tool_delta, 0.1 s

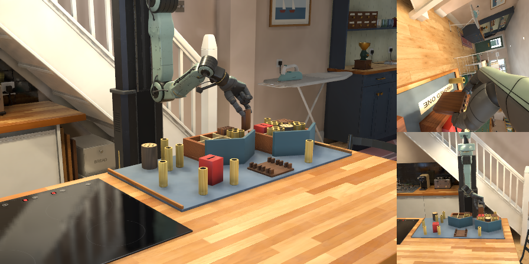R 200 413 1964, 52 81 -28, 47 0 88, 34, tips 20 19 149, 20 92 150, 8 53 81, -13 49 72. Base. Camera 1494, 0 25 97, 100 0 0

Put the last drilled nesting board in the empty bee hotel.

R488476464507500510485t500504500i501495500m500500500r500500500 B500500500
